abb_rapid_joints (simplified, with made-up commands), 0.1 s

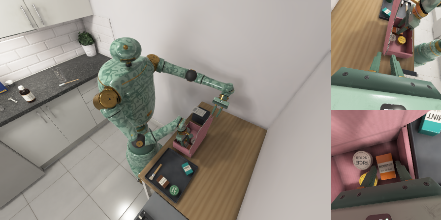R joints 38 6 -56 87 52 -114 100, 474 -31 43, 33 -5 -94, -15 -99 0, 54. L joints 72 25 -57 35 141 -112 -57, 584 209 188, -11 -69 -71, -99 14 1, 26. Torso joints 449. Base. Camera 633 -616 1003, -34 61 -71, 87 48 -1
T_ROB_R: MoveAbsJ [38.0,6.1,-55.6,86.6,52.1,-113.7,99.8], v10, fine, tool0;
T_ROB_R: g_MoveTo 54.2;
T_ROB_L: MoveAbsJ [72.4,25.0,-56.7,34.5,140.7,-111.5,-57.4], v10, fine, tool0;
T_ROB_L: g_MoveTo 26.4;
Set_torso [449.5];
Set_base [0.0,0.0,0.0];

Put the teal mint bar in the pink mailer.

T_ROB_R: MoveAbsJ [39.7,5.4,-52.8,91.5,58.8,-124.1,104.5], v200, fine, tool0;
T_ROB_L: MoveAbsJ [72.4,25.0,-56.7,34.6,140.7,-111.5,-57.3], v10, fine, tool0;
Set_base [-0.1,0.0,0.0];
